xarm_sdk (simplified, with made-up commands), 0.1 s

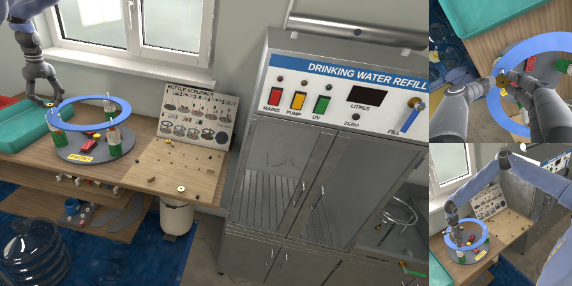R 782 61 248, -1 0 -100, 79 -61 0, 18, tips 0 -21 176, 15 20 178, -15 20 178. Base. Camera -155 -596 760, 82 -8 -57, -1 -99 11
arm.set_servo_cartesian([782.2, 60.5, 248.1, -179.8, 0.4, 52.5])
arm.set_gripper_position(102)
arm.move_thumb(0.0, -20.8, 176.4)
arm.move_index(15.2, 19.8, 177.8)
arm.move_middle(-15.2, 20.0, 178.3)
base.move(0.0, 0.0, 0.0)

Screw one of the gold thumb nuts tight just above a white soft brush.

arm.set_servo_cartesian([785.6, 65.2, 247.7, -179.8, 0.4, 52.5])
arm.set_gripper_position(19)
arm.move_thumb(0.0, -14.0, 174.3)
arm.move_index(15.2, 15.7, 176.6)
arm.move_middle(-15.2, 14.0, 176.3)
